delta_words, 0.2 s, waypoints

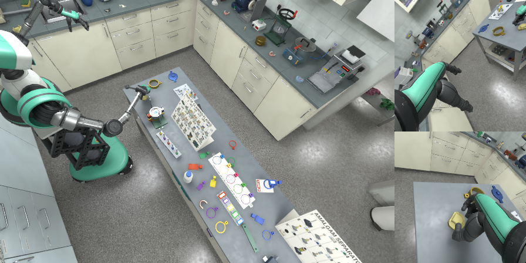R -312 1175 908, -17 98 2, 10 0 99, 22, tips 16 21 106, 17 72 107, 7 44 73, -10 40 65, -21 39 59. L -749 888 1229, 0 100 0, -93 0 -37, 94, tips 15 8 124, 23 -99 126, 7 -102 126, -10 -40 66, -22 -39 60. Base. Camera 1214, 9 88 46, 99 -10 0

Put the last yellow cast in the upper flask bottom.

R right 0 tipaway 0 close 3t500502500i500499500m500500501r500500501l501500501 L right 0 close 1t500500500i500497499m500500500r500500499l500500500 B500500500
